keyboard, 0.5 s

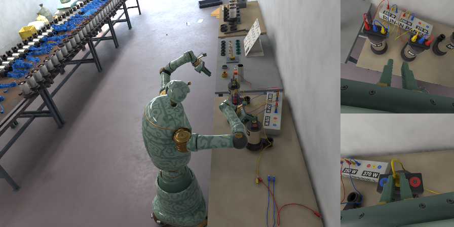R 351 1172 1348, 81 59 1, 2 -1 -100, 12. L 124 1041 1770, 64 77 -9, -13 -1 -99, 20. Base. Camera 1428, -10 61 79, 99 17 0

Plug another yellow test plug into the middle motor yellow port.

R> d1 f13 j1 x12
